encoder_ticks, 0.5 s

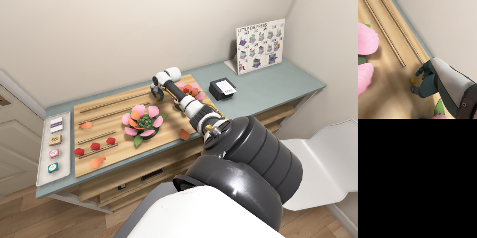R joints 24 36 65 42 -58 -17, 530 -513 42, 0 0 -100, 100 0 0, 18, tips 15 24 125, 15 70 126, 7 43 74, -10 40 66, -22 39 60. Torso joints 446. Base. Head -53 53. Camera 37 -65 691, 36 -48 -80, -80 -60 0
2325,2455,2792,2526,1389,1860,18,15,24,125,15,70,126,7,43,74,-10,40,66,-22,39,60,446,0,0,2048,1444,2647

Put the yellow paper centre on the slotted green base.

2330,2447,2769,2525,1402,1846,15,15,27,125,15,68,126,7,43,74,-10,40,65,-21,40,59,446,0,0,2048,1444,2647
